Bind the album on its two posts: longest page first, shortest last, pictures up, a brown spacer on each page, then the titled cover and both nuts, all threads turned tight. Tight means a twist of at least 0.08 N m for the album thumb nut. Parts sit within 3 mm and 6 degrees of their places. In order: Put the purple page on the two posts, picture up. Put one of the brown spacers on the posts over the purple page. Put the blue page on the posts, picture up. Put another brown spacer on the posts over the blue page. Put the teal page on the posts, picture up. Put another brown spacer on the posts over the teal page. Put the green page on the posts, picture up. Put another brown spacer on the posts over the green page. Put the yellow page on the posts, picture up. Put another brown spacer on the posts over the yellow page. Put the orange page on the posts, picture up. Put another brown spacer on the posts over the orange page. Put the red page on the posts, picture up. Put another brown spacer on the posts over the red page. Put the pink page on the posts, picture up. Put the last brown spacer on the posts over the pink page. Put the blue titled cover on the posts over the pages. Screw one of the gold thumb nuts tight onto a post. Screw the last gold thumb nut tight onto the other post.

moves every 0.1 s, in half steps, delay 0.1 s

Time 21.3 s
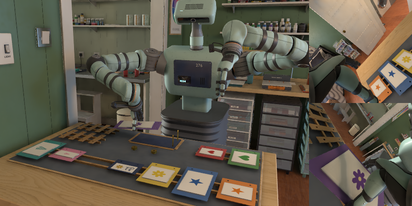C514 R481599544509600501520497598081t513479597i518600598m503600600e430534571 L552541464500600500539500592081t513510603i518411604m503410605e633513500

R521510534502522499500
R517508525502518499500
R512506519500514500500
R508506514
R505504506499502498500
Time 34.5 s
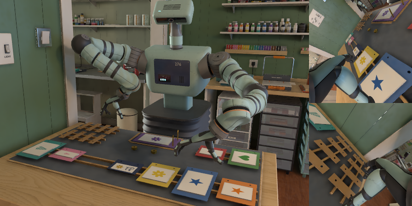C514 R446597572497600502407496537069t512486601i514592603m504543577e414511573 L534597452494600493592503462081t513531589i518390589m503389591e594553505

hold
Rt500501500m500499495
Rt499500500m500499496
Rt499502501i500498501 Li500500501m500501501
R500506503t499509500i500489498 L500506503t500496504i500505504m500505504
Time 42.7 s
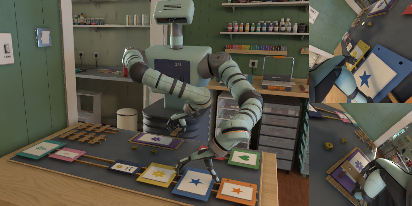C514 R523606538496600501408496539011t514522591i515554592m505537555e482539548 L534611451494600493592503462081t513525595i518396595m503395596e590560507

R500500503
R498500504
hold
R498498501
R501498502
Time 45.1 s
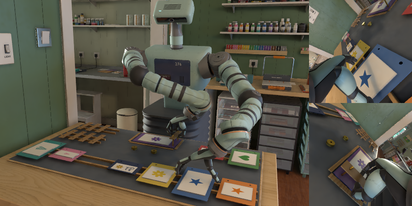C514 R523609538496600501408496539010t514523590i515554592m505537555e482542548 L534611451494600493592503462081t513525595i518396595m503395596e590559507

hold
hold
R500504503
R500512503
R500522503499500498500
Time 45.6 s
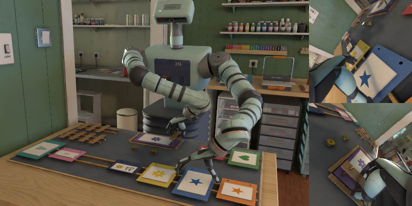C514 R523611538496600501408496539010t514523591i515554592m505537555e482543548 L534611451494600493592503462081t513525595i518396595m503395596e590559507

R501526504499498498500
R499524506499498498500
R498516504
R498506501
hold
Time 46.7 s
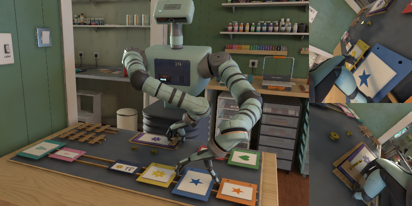C514 R523617538497600501408497539011t514523591i515554592m505537555e483547549 L534613451496600492593501462081t513525595i518396595m503395596e589560507

L498498504499500498500
hold
hold
hold
L500500503
L500502503
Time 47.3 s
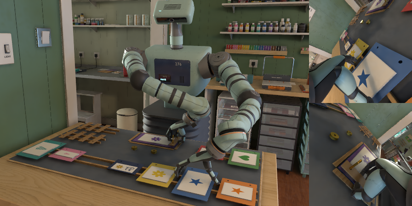C514 R523617538497600501408497539011t514523591i515554592m505537555e483547549 L534613451497600492593500462081t513525595i518396595m503395596e589560507

L499502506
L499502506
L500502503
L500502503
L500502503
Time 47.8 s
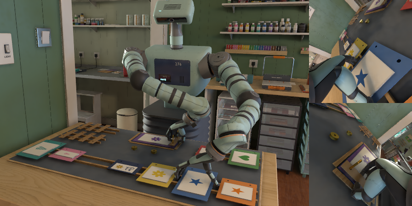C514 R523617538497600501408497539011t514523591i515554592m505537555e483547549 L534615451497600492592500462081t513525595i518396595m503395596e589561507

L500502503
L500502503
L498502504
L498502504
Rt501502499m500501499 L498502504
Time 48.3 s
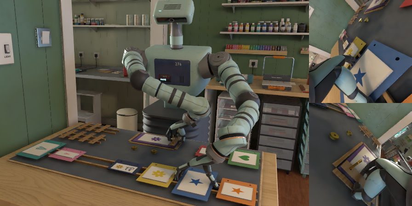C514 R523617538497600501408497539011t514523591i515554592m505537555e483547549 L534617451497600492593500462081t513525595i518396595m503395596e588561507

L501502504
L501502504
L500502503
L500496503
hold
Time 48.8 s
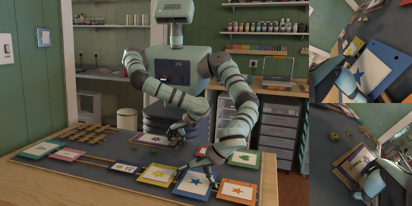C514 R523617538497600501408497539011t515522591i515554592m505538554e483547549 L534618451496600492593501462081t513526594i518396595m503395596e587562507

hold
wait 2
Lm500501500
Rt499502499 Lt500500499
Rt499501500i500497499 L498494504
Rt500499500i500500501 L498488504502502503500
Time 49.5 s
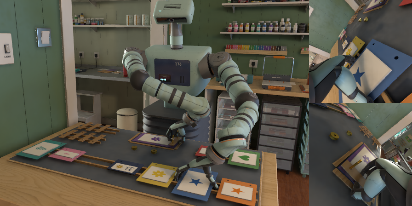C514 R523617538497600501408497539011t515522591i515554592m505538554e483547549 L534618451497600492593500462081t513526594i518396595m503395596e588562507

Ri500501500 L498486504
Rt500498500i500502500 Lt500494504i500504502m500502501
R500496503t500498500i500503499 Lt500488507i500509504m500505502
Rt500496500i500504500 Lt500483508i500512505m500507502
R497494502t499492500i499510499m500499504 Lt500502499i500499500m500499500
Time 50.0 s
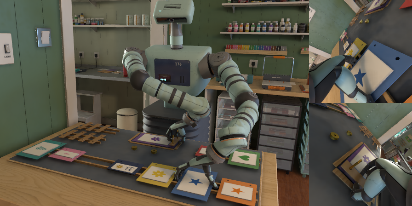C514 R523617538497600501408497539014t515520591i515556592m505538554e483547549 L533617451495600493592502461081t513522596i518399596m503398597e587561507

R498494501t499494500i499508500m500499506 Lt500498501i500501501m500499500
R498492501m500499506 Lt500497502i500503502m500501501
R500488503t499500499i499501500m500500505 Lt500499500i500502501m500501500
R500482503 Lt500499501i500504502m500503502
R500478503 Lt501500500i500503502m500502502
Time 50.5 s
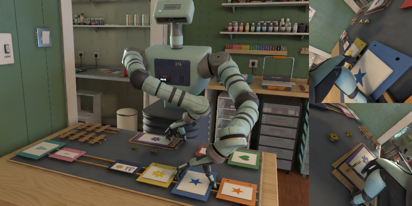C514 R523615538497600501408497539025t514513591i513565592m505536560e482546549 L533617451495600493592502461081t513521597i518399596m503399597e587561507

R497466502m500500501 Li500502501m500501501
R492452503 Lt500501500i500501501
R480442503 Lt500501499
R460442503e459448489 Lm500499500
R436452506 Lt500501499i500501500
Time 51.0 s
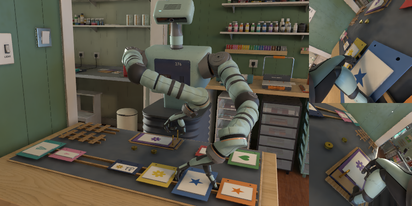C514 R520603538497600500408498539024t513514590i513565592m505537562e476535547 L533617451495600493592502461081t513522596i518399597m503399598e587561507

R416466506
R403478509
R396490509501500502500
R395496507e409488516 Li500500501
R395498507e405490525 L501496504
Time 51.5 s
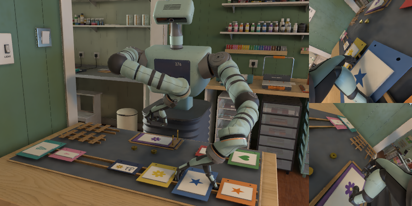C514 R495597539498600500408498538024t513514590i513565592m505537562e451529548 L533617451495600493592502461081t513524596i518400597m503398598e587561507

R393498509e412486530
R393498509e414482536 Lm500501500
R395498507501500502500e420480541 Lt500499500
R394498506e424480546
R395502507e431484548
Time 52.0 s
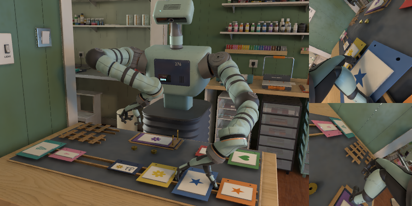C514 R467597540498600501408498538024t513514590i513565592m505537562e427524559 L533616451495600493592502461081t513522596i518399597m503399598e588561507

R399510509501498502500e436490549 Lt500501500
R406522506
R414538506
R426546506
R444548505
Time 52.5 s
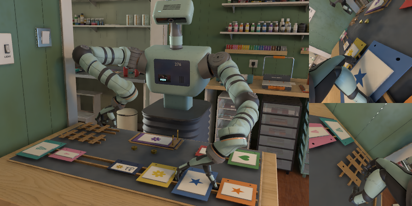C514 R441604542497600501407497538024t513514590i513565592m505537562e413525571 L533617452495600493592502461081t513523596i518399597m503399598e588562507

R464540505
R482526503 Lm500500501
R494512502
hold
hold
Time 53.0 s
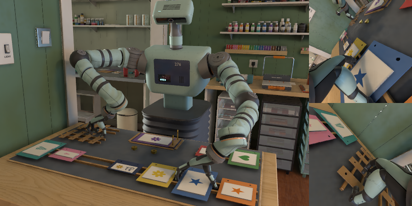C514 R434612542497600501407497538024t513514590i513565592m505537562e411529573 L533617452495600493592502461081t513523596i518399597m503399599e588562507

R501498502
hold
hold
R503498500
hold
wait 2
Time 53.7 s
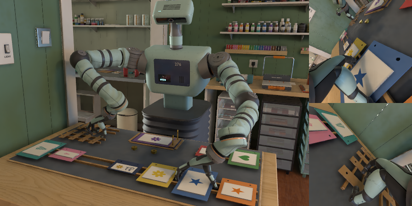C514 R434612542497600501407497538024t513514590i513565592m505537562e412529572 L533616452495600493592502461081t513522597i518400598m503400599e588562507

Lt500498501i500503501m500501500
Lm500502500
Lt500497502i500504502m500502501
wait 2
L500496503
L500494503i500502501
L500492503
L501490504
L501488504
L500486503
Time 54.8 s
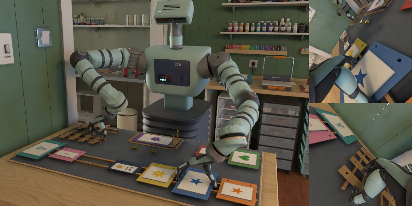C514 R434612542497600501407497538024t513514590i513565592m505537562e412529572 L533615452495600493592502461081t513522597i518401598m503400600e589561507

L500484503
L501484504
L501484504
L500482503
L499476506
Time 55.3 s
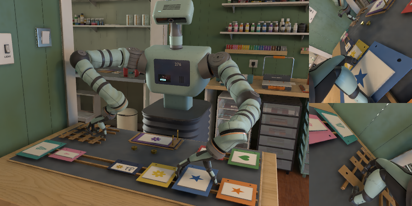C514 R434612542497600501407497538024t513514590i513565592m505537562e412529572 L533613452495600493592502461081t513522597i518401598m503400600e590560507

L497468512501504502500
L495462519501508502500
L490458530500512500500
L488460540500518500500
L484464548500522500500
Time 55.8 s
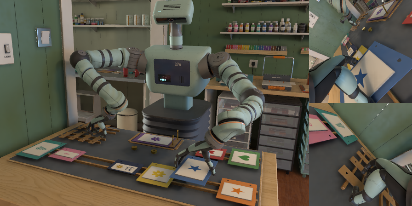C514 R434612542497600501407497538024t513514590i513565592m505537562e412529572 L532604456494600494589502455081t513522597i518401598m503400600e594557507

L480470556500526500500
L479478559500526500500
L479486561501528502500
L479492561503528500500
L477496563503528500500
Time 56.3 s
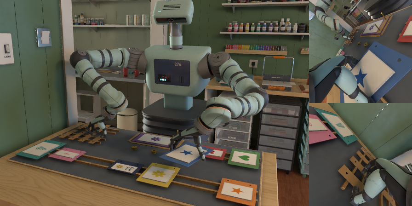C514 R434612542497600501407497538024t513514590i513565592m505537562e412529572 L526598471493600495575502434081t513522597i518401598m503400600e596557507

L477498563500530500500
L477498563500530500500
L479498561502528499500
L479496561503528500500
L479496564501528502500
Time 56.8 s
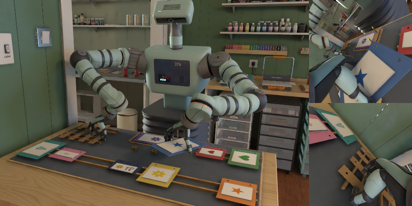C514 R434612542497600501407497538024t513514590i513565592m505537562e412529572 L520598488492600497555502416081t513522597i518401598m503400600e594559507

L479496564500528500500
L479496561500528500500
L479498561500528500500
L477498563502528499500
L479496561503528500500t500498500i500503501m500502500
